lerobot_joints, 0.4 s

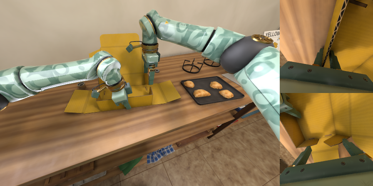R joints 119 19 -90 68 -122 123 -83, 623 -114 94, -6 0 -100, 100 1 -6, 103. L joints 109 22 -89 101 -114 92 142, 516 2 17, 0 -25 -97, 100 1 0, 21. Torso joints 154. Base. Camera 235 -12 367, 70 -11 -70, -15 -99 0
{"right_j1.pos": 118.6, "right_j2.pos": 18.7, "right_j3.pos": -90.1, "right_j4.pos": 68.4, "right_j5.pos": -121.8, "right_j6.pos": 122.7, "right_j7.pos": -82.5, "right_grip.pos": 94, "left_j1.pos": 109.0, "left_j2.pos": 21.6, "left_j3.pos": -89.3, "left_j4.pos": 100.5, "left_j5.pos": -113.7, "left_j6.pos": 91.7, "left_j7.pos": 142.1, "left_grip.pos": 19, "t1.pos": 153.6, "forward.pos": 0.0, "left.pos": 0.0, "turn_left.pos": 0.0}

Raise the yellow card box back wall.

{"right_j1.pos": 116.1, "right_j2.pos": 24.8, "right_j3.pos": -87.5, "right_j4.pos": 84.1, "right_j5.pos": -123.4, "right_j6.pos": 120.2, "right_j7.pos": -71.4, "right_grip.pos": 93, "left_j1.pos": 108.3, "left_j2.pos": 21.4, "left_j3.pos": -89.7, "left_j4.pos": 99.7, "left_j5.pos": -113.7, "left_j6.pos": 91.3, "left_j7.pos": 141.8, "left_grip.pos": 18, "t1.pos": 152.5, "forward.pos": 0.0, "left.pos": 0.0, "turn_left.pos": 0.0}
